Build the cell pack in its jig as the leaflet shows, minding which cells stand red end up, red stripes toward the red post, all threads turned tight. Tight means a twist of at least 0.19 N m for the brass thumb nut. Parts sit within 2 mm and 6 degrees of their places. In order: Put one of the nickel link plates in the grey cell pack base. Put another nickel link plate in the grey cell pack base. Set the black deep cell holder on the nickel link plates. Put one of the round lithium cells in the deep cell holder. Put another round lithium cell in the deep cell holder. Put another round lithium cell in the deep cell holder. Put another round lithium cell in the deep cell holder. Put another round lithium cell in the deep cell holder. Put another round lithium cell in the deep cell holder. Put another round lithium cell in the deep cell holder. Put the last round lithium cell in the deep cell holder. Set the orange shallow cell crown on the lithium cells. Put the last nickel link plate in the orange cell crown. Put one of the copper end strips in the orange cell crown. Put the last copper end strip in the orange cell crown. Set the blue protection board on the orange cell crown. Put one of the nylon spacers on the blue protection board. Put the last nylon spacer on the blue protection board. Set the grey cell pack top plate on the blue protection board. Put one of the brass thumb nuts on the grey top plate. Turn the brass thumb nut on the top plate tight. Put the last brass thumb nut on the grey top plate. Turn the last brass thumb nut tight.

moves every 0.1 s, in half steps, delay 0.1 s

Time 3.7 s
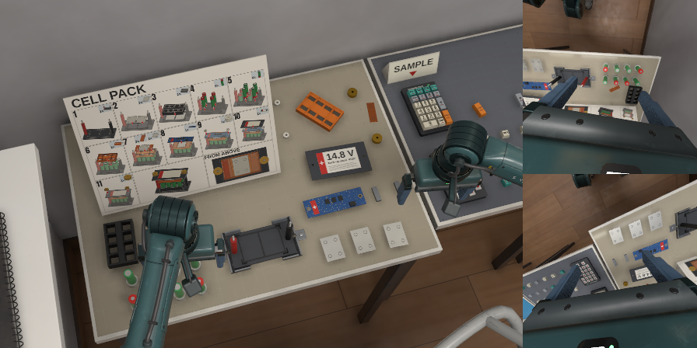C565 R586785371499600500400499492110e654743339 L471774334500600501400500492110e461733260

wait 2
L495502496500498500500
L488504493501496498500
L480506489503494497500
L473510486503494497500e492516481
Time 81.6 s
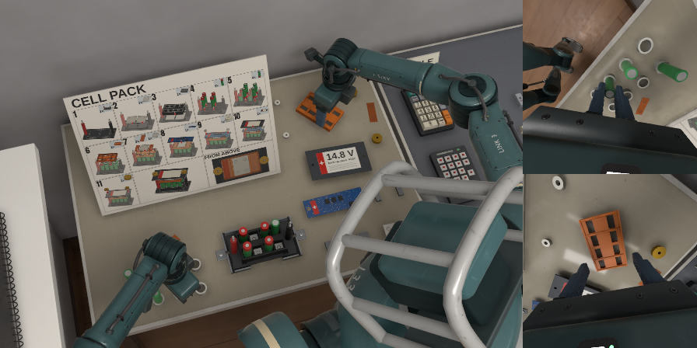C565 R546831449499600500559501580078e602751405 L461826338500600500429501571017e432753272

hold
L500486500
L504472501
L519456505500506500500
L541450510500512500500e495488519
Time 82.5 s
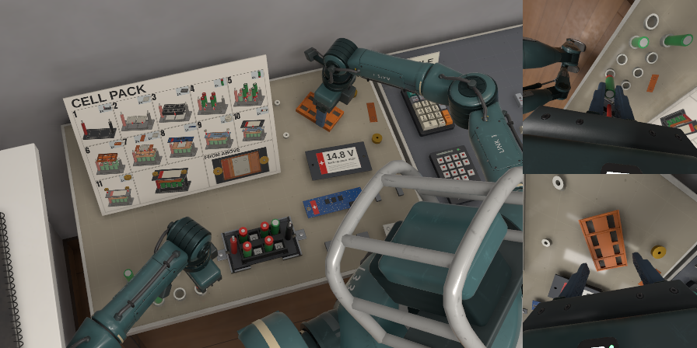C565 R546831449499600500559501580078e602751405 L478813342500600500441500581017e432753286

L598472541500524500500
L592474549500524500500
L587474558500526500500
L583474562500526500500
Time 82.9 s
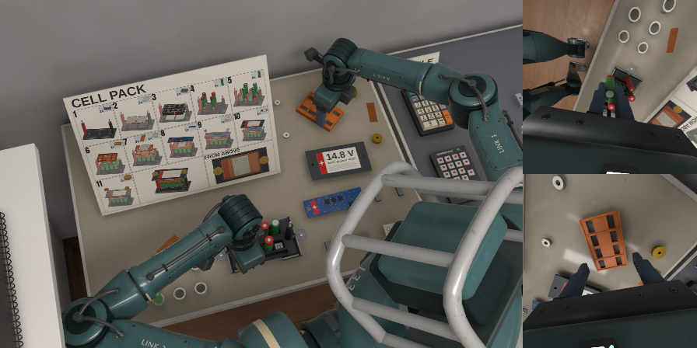C565 R546831449499600500559501580078e602751405 L499808352500600500458500591017e440757310

L575478561500522500500
L562486553501520498500e547488572
L539502534501512498500e531496541
L517516517500506500500
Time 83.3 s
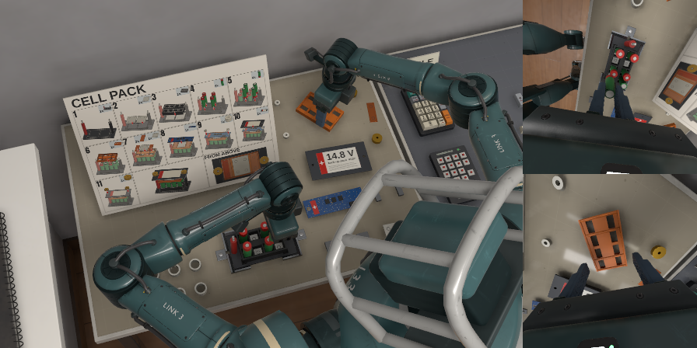C565 R546831449499600500559501580078e602751405 L514804364500600500473500596017e450756326

L505514504500502500500
hold
L500500500
hold
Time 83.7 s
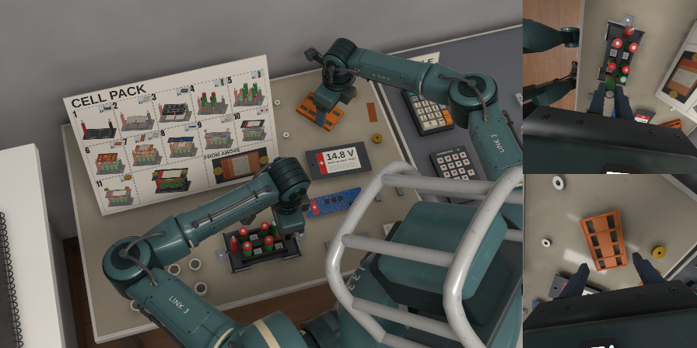C565 R546831449499600499559501580078e602751405 L515806365500600500474500597017e451757327

hold
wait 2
L500510500501500498500
L500522500
L501542498
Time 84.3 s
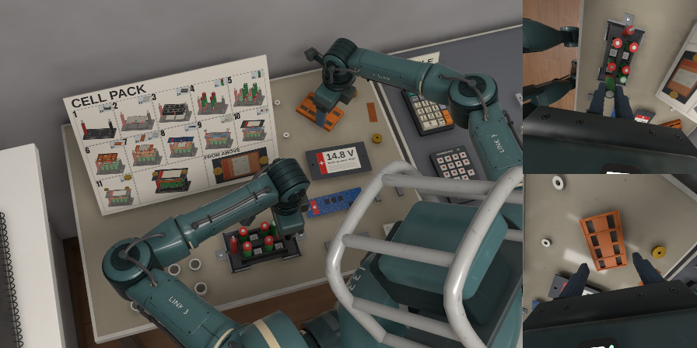C565 R546831449499600500559501580078e602751405 L515808365500600500474500597017e451758326

L500556497
L500554500501500498500
L499546502
L500538500
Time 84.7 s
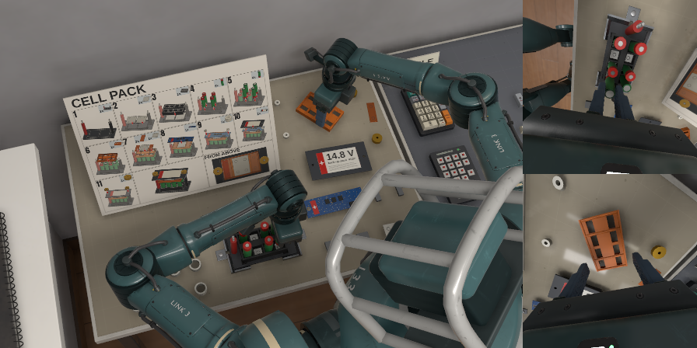C565 R546831449499600500559501580078e602751405 L515819365501600500474500597017e451763324

L501530498
L500522500
L500518500
L500512500
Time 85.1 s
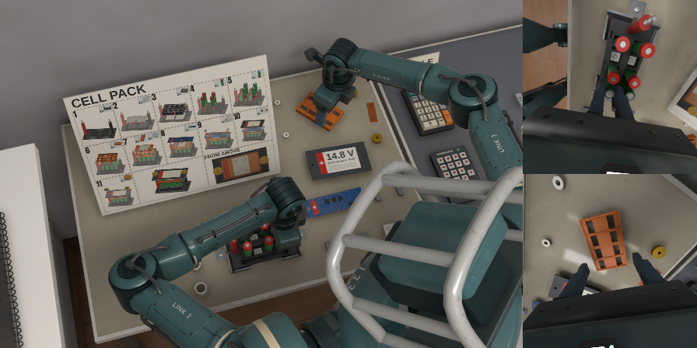C565 R546831449499600500559501580078e602751405 L515825365501600500474500597017e452766323

hold
hold
L500504500500500500510
L500504500500500500505
hold
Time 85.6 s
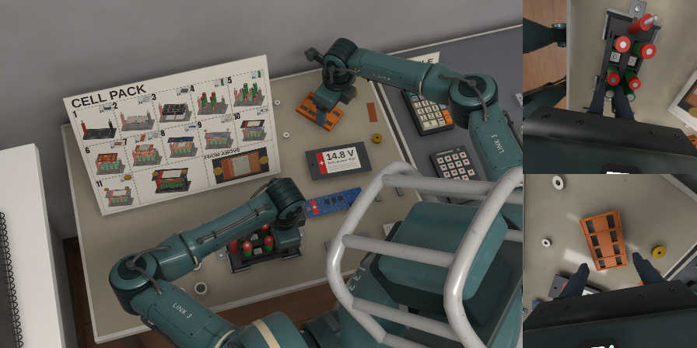C565 R546831449499600500559501580078e602751405 L515825365501600501474500597025e452766323

hold
hold
hold
L500488500
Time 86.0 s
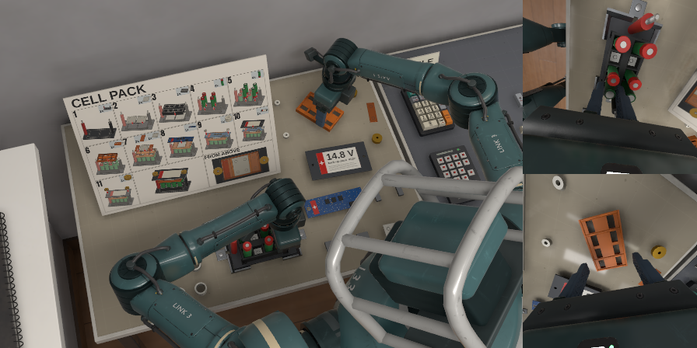C565 R546831449499600499559501580078e602751405 L515825365501600501474500597022e452766323

L498472499
L493446497500496500500
L481430492500490500508
L451442478498482499500
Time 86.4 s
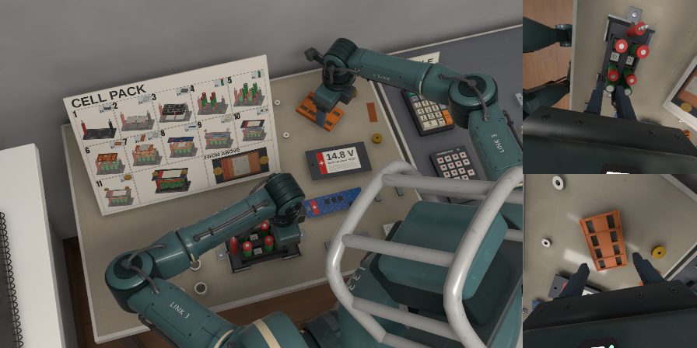C565 R546831449499600499559501580078e602751405 L513815364501600501471500596024e450762323

L422464465498472499500
L406488457499466502500
L401502453499466502500e446476405
L400508452500466500500
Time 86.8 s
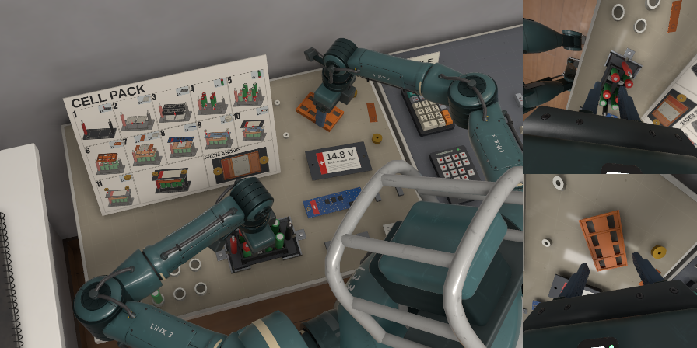C565 R546831449499600499559501580078e602751405 L494811355501600500450500586030e438757305

L401508453500468500500
L401510453498466499500
L401510453497466500500
L400508455499466502500
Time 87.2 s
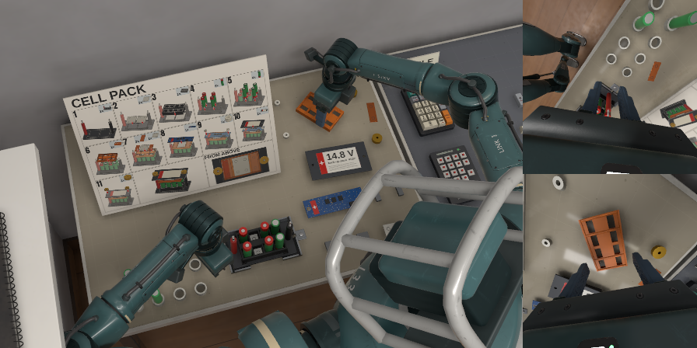C565 R546831449499600499559501580078e602751405 L473813345501600500430501571030e431752282

L402508456500468500500
L410512458500470500500
L424514464499474502500
L451520478499482502500
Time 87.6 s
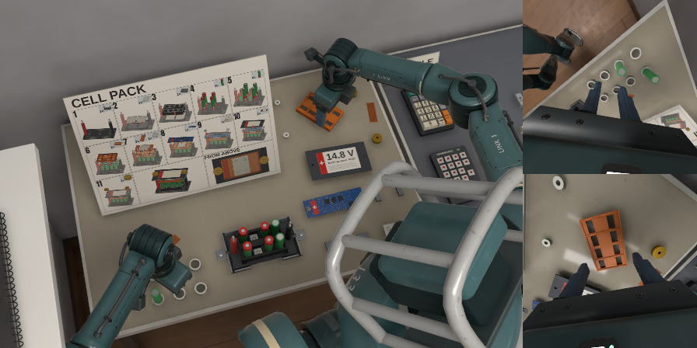C565 R546831449499600500559501580078e602751405 L454815336501600500416501554030e431747266

L479524491
L494516498500498500500
hold
L500500500
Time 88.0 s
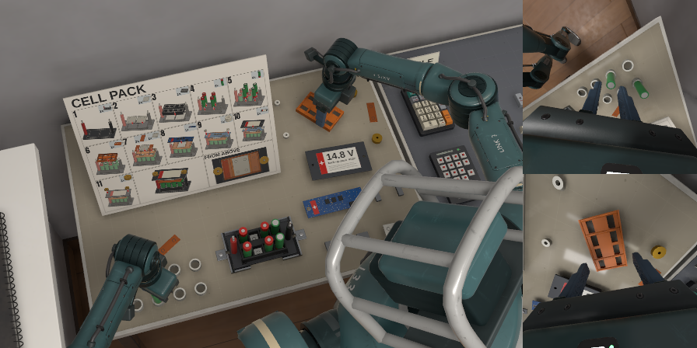C565 R546831449499600500559501580078e602751405 L451818335501600500414501550030e432747264

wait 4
L499508502
L497518503
L497530500
L497534500
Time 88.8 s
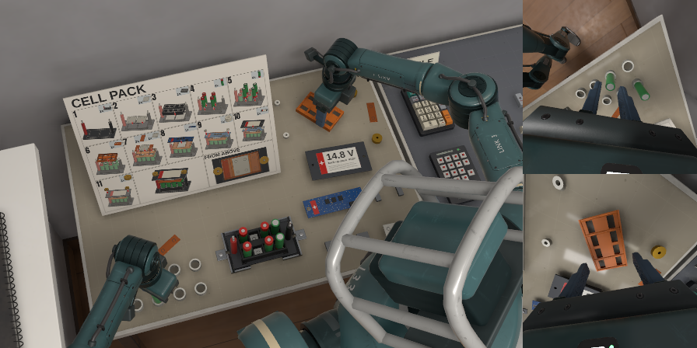C565 R546831449499600500559501580078e602751405 L450822335501600500414501550030e432748265

L500528500
L500516500
L500508500
L500502500
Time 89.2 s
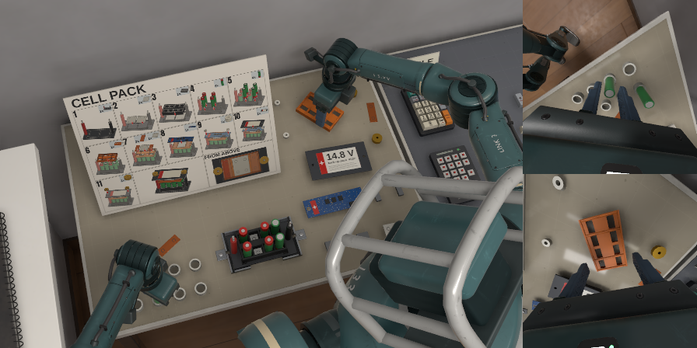C565 R546831449499600500559501580078e602751405 L450826335501600500414501550030e432750266

hold
L500500500500500500480
L500500500
hold
hold
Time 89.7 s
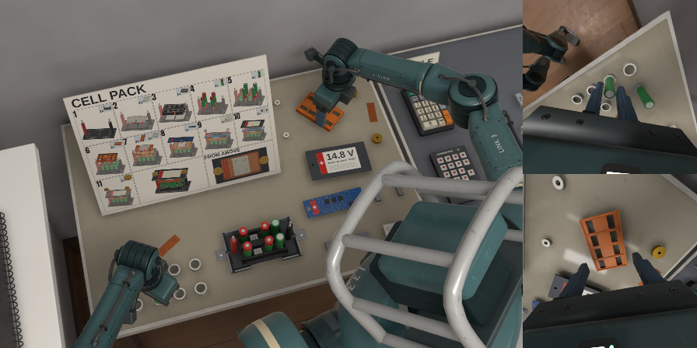C565 R546831449499600500559501580078e602751405 L450826335501600500414501550018e432750266

hold
hold
L500488500
L502472501
L505448504500502500500
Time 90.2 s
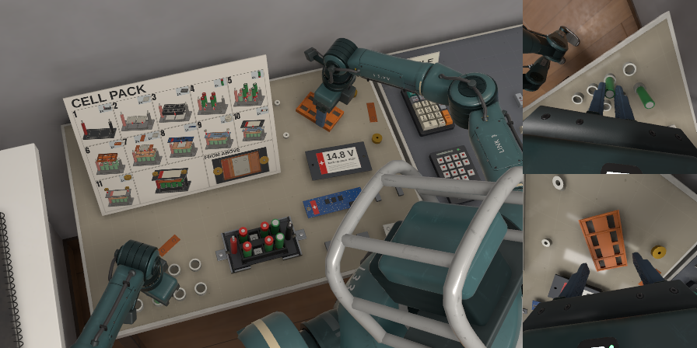C565 R546831449499600499559501580078e602751405 L450825335501600500414501550017e432749265

L512430510500508500500
L537428525500520500500e494486526
L560436541500530500500
L575454551499534502500
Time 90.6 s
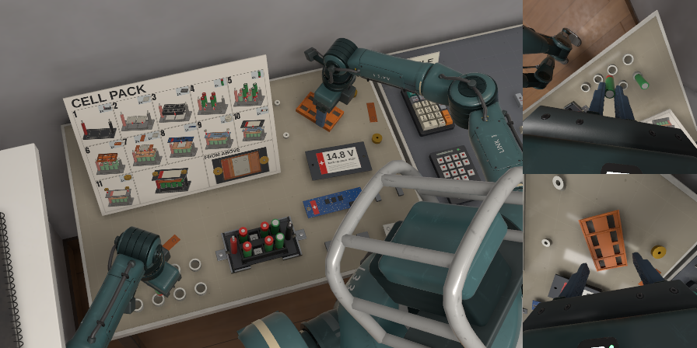C565 R546831449499600500559501580078e602751405 L456811339501600500419500559017e431747270

L583468557500536500500
L584474558500536500500
L586472559500536500500
L585474557501534498500
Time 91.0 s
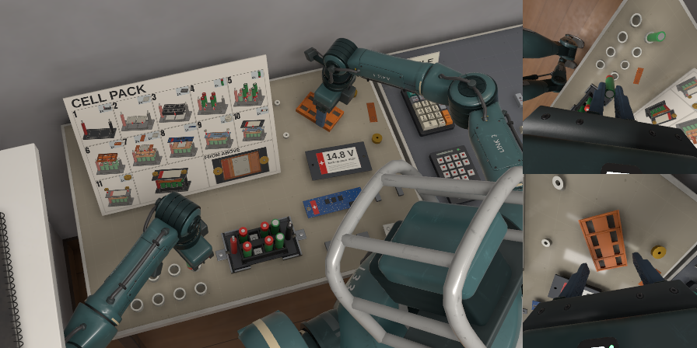C565 R546831449499600500559501580078e602751405 L474803351500600500438500578017e432750292

L585474557501534498500e529500601
L584476558500536500500e536498601
L584484558500534500500e543500597
L569512546501528498500e542508572
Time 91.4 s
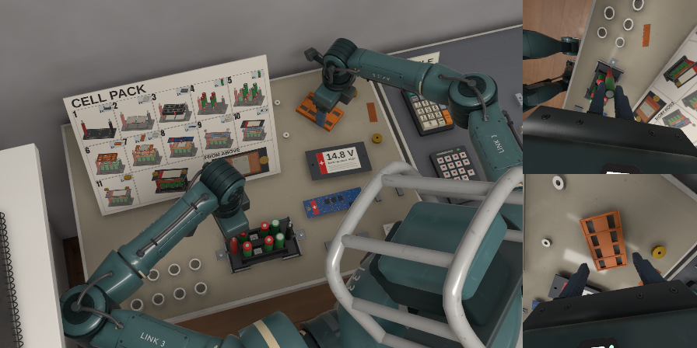C565 R546831449499600500559501580078e602751405 L492798364500600500461501592017e440751314

L550538533501524498500
L526542519501514498500
L511534506
hold
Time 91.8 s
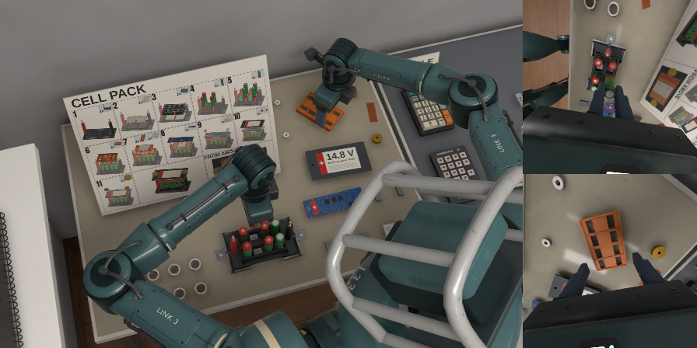C565 R546831449499600500559501580078e602751405 L501804370501600500474500597017e445754320

L498506499
hold
L500500500
hold
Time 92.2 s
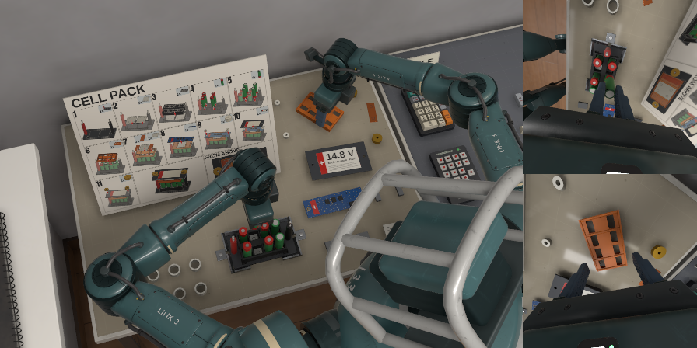C565 R546831449499600499559501580078e602751405 L501806370501600500474500597017e445755320

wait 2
L500510500
L500522500500500503500
L500540500
L500554500500500500500
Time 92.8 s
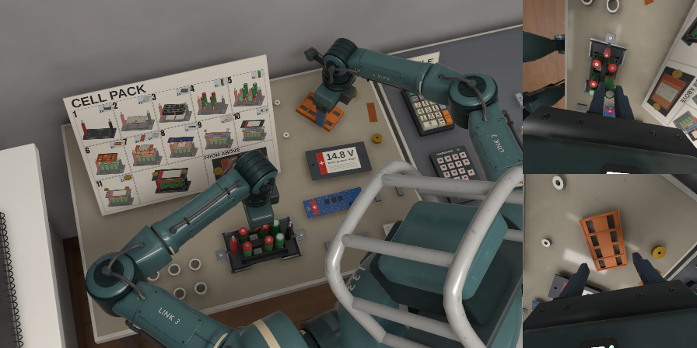C565 R546831449499600500559501580078e602751405 L501811370500600500474500597017e445757320

L500554500
L500546500
L500536500
L500530497
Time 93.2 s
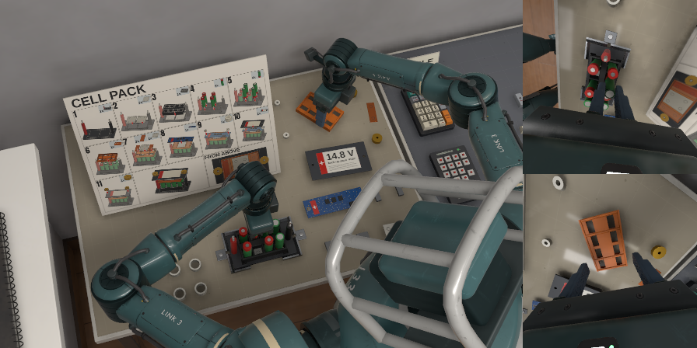C565 R546831449499600500559501580078e602751405 L501821370500600500474500596017e446762318

L500524500
L500520500
hold
hold
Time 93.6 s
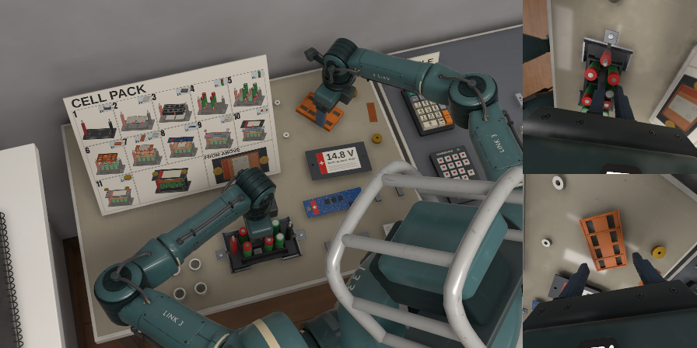C565 R546831449499600500559501580078e602751405 L501825370500600500474500596017e447763318

L500502500
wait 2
L500502500500500500510
L500502500500500500505
L500502500
hold
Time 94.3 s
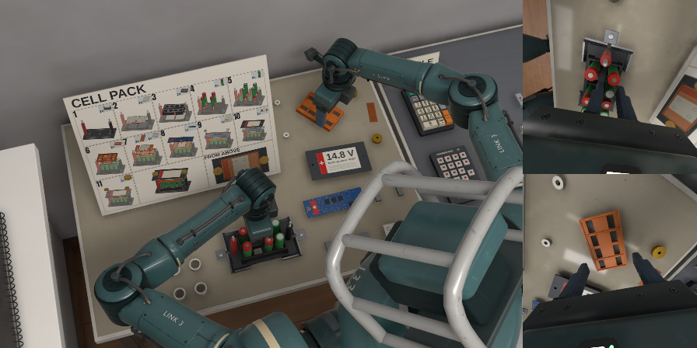C565 R546831449499600499559501580078e602751405 L501825370500600500474500596022e447764318

hold
hold
L500488500
L498472499
L494448498500496500500
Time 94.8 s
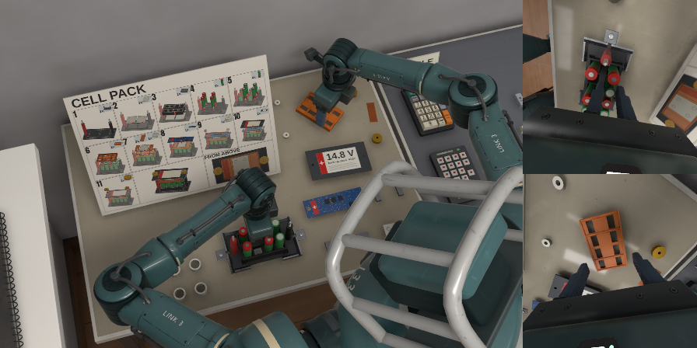C565 R546831449499600499559501580078e602751405 L501822370500600500474500597022e447762318

L485434490500490500508
L457444473500482500500
L430468456500472500500e455470435
L415492446498468499500e453478412
